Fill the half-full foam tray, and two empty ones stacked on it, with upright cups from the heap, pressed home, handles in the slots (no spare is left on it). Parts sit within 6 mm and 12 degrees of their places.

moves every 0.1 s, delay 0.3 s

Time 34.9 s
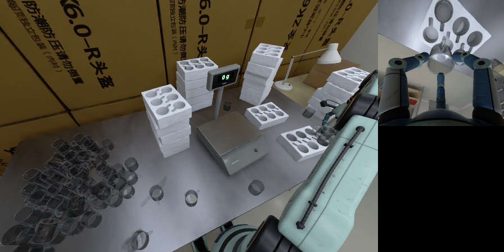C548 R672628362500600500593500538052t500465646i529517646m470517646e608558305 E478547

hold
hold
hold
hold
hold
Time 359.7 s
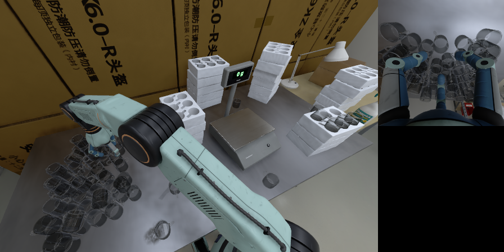C548 R410637337500600500499500400062t500461647i534520646m466520646e482556293 E478547

R499531501
R499536500500501500500
R500537500
R500535500
R500528500
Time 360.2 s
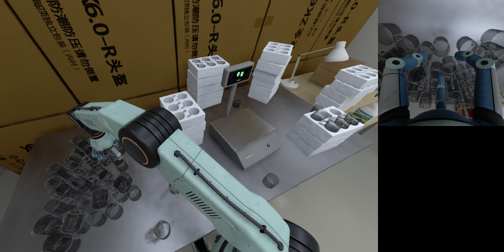C548 R409647337500600500499500400062t500461647i534520646m466520646e481559294 E478547

R500523500
R500518500
R500512500
R501506500
hold
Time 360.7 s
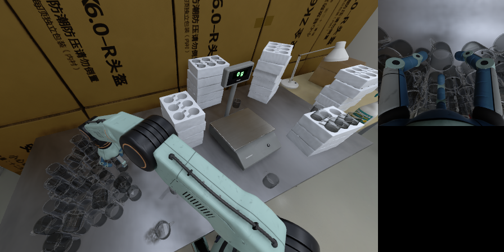C548 R409663337500600500498500400062t500461647i534520646m466520646e478567296 E478547

hold
hold
Rt500505500i496497500m504498500
hold
Rt500505500m504498500
Rt500501500i496498500m500499500
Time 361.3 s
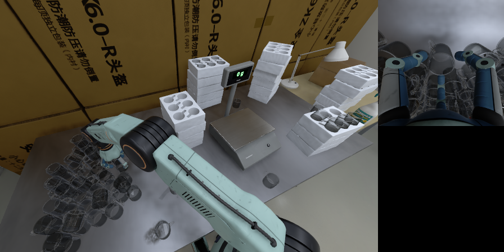C548 R409666337500600500498500400062t500461647i534520646m466520646e477569296 E478547

Rt500503499i496498499m504497499
Rt500507498i491495498m509495498
R500499500t500511497i488493496m513493496
R500489500
R499477500i489493496
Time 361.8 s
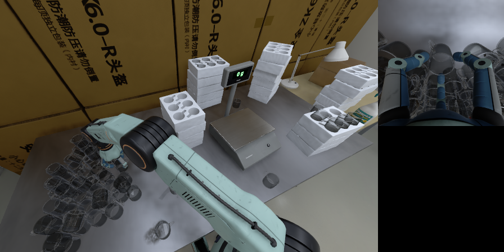C548 R409666337500600500498500400055t500465647i530518646m469518646e477568296 E478547

R499465500
R500458500
R500448501
R502442501
R511442501500503500500
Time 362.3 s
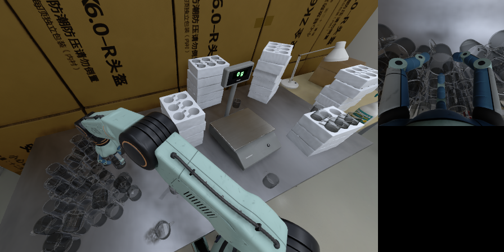C548 R409654337500600500498500400053t500466646i530517646m470518646e479564295 E478547

R523447502500506500500
R537455505500509500500
R549462507500511499500
R555468508499512499500
R555471507499513499500
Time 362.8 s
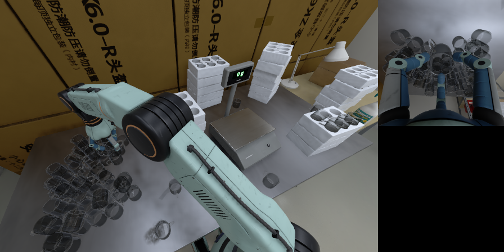C548 R416625338499600501492500400053t500466646i529517646m470518646e487549292 E478547

R556471507500514499500
R557471508500514499500
R557473508500513499500
R557474508500513499500
R557476508499514499500
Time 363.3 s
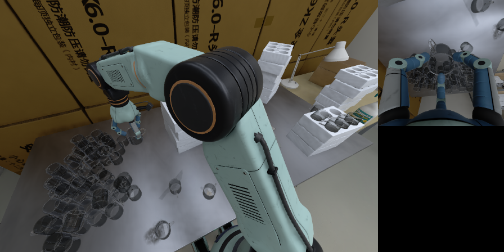C548 R446607341499600501468500405053t500466646i530517646m470518646e509528287 E478547

R559479508499514499500
R561483509500514499500
R562487509500515499500
R563492509500515499500
R564496509500515499500
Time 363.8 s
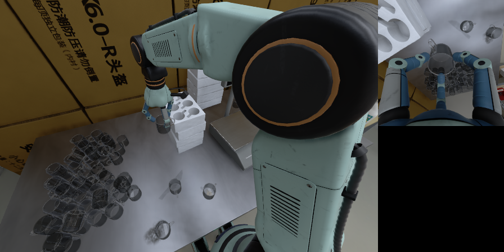C548 R477595346499600500445500416053t500466646i530517646m470518646e528517279 E478547

R563498509500515499500
R563500509500515499500
R563501509500515499500
R564502509500515499500
R563503508500514498500
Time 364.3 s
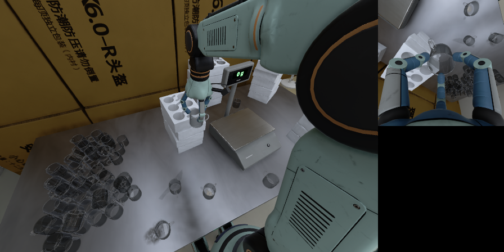C548 R511591350499600500424499435053t500466646i530517646m470518646e539512270 E478547

R564503509500515498500
R563502509500515499500
R564502509500515499500
R565503509500515499500
R564503509500515499500
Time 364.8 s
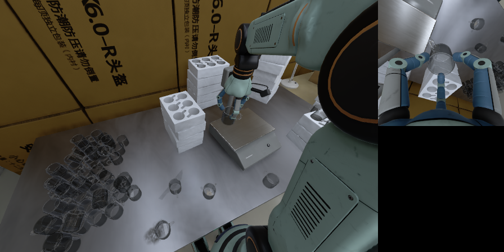C548 R546592354499600500409499459053t500466646i530517646m470518646e544511269 E478547

R565503509500515499500
R564503509500515499500
R565503509500515499500
R564503509500515498500
R557503508500514498500
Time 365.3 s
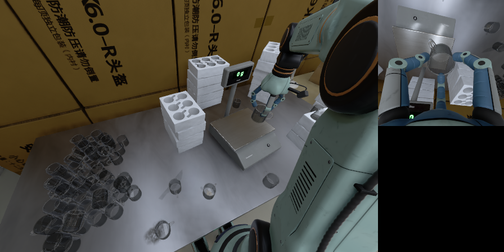C548 R580593359499600500401499486053t500466646i530517646m470518646e550514278 E478547

R552503507500512499500
R546503506500511499500
R538502505500509499500
R530501504500507499500
R522501503501505499500
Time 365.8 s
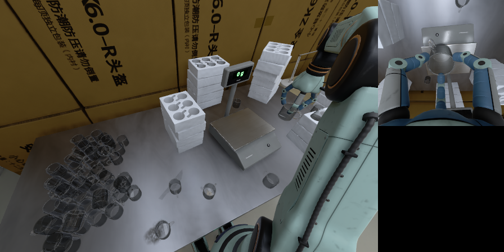C548 R611594363499600500401499511053t500466646i530517646m470518646e564520290 E478547

R512501501
R504500500500501500500
hold
hold
hold
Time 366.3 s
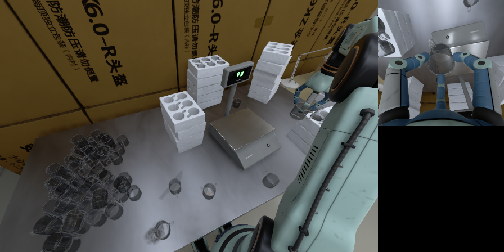C548 R623595365500600500402500521053t500466646i530517646m470518646e572525295 E478547

B500498500
B500494500
B500489500
B500486500
B500482500
B500478500
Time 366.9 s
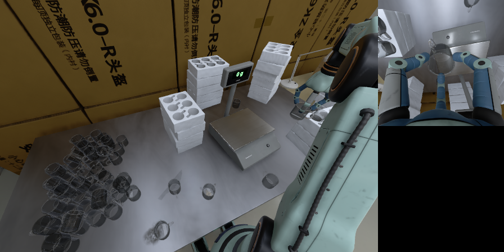C548 R624595365500600500402500521053t500466646i530517646m470518646e572525295 E478547

B499475500
B499472500
R500500500 B500470501
B500467501
B500465500
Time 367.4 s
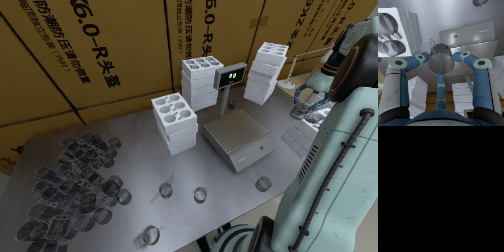C548 R623595364500600500402500521053t500466646i530517646m470518646e571525294 E478547

B500464500
B499463500
B499463500
B500462500
B500463500
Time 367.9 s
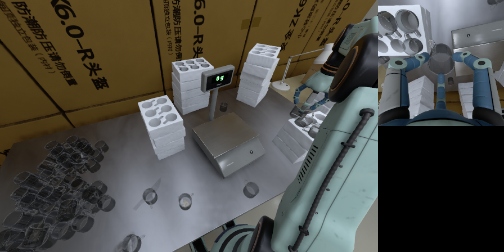C548 R623595365500600500402500521053t500466646i530517646m470518646e570525294 E478547

B500464501
B499465501
B499466500
B500468500
B500471500
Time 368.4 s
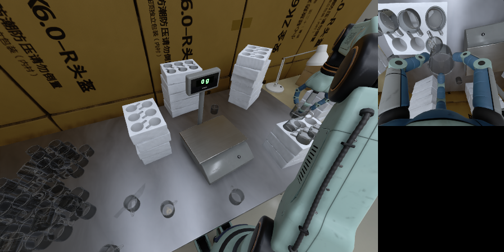C548 R623595365500600500402500521053t500466646i530517646m470518646e571525294 E478547

B500474500
B500478500
B500481500
B500485500
B500489500
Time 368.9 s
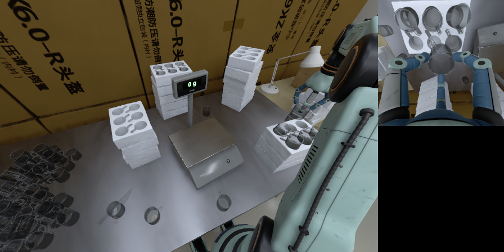C548 R623595365500600500402500521053t500466646i530517646m470518646e571525294 E478547

Ri489492496 B499493500
hold
hold
hold
hold
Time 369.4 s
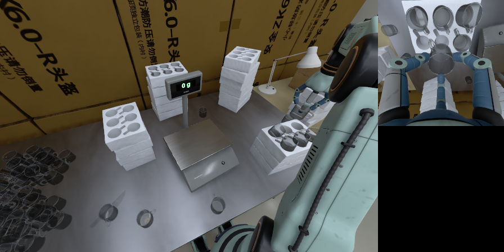C548 R623595365500600500402500521053t500466646i530517646m470518646e572525295 E478547

hold
hold
hold
R499509500
R499519500
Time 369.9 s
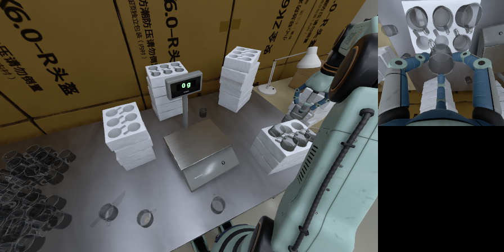C548 R623595365500600500402500521053t500466646i530517646m470518646e572525295 E478547

R499527501500499500500
R499531500
R500531500
R500528500
R500524500
